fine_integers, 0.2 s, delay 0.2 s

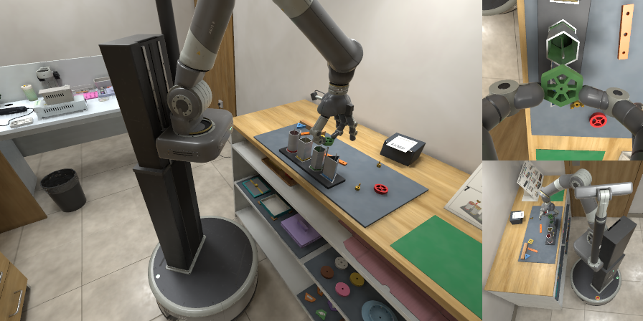R 529 91 164, 2 1 -100, 73 69 2, 34, tips 0 -31 158, 30 95 176, 0 27 160, -30 95 176. Base. Camera 406 -703 605, -20 79 -58, 97 23 -2
52898,9118,16416,12406,28720,183,3435,0,-3098,15817,3034,9450,17614,0,2666,16047,-3034,9490,17599,0,0,0

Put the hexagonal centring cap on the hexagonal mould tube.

51979,10225,15948,12490,28568,280,1989,0,-2449,15552,3034,9440,17616,0,1635,15615,-3034,9534,17586,5,0,-4
